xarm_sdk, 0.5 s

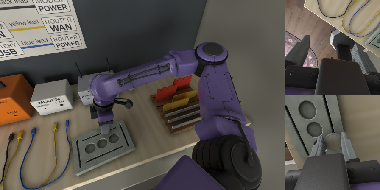R 433 -134 70, 8 19 -98, 93 -36 0, 37. L 511 297 334, 0 0 -100, 0 -100 0, 94. Base. Head -42 46. Camera 110 -54 556, 52 -47 -72, -67 -74 0
right.set_servo_cartesian([432.8, -133.7, 69.8, 179.8, -11.6, 68.8])
right.set_gripper_position(333)
left.set_servo_cartesian([510.5, 297.3, 334.0, -180.0, 0.0, 0.0])
left.set_gripper_position(850)
base.move(0.0, 0.0, 0.0)
head.move(-42.0, 45.9)

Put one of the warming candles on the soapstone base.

right.set_servo_cartesian([400.2, -92.8, 51.2, 180.1, -12.0, 72.8])
right.set_gripper_position(289)
left.set_servo_cartesian([510.7, 296.9, 334.1, -180.0, 0.0, 0.0])
head.move(-41.9, 45.9)
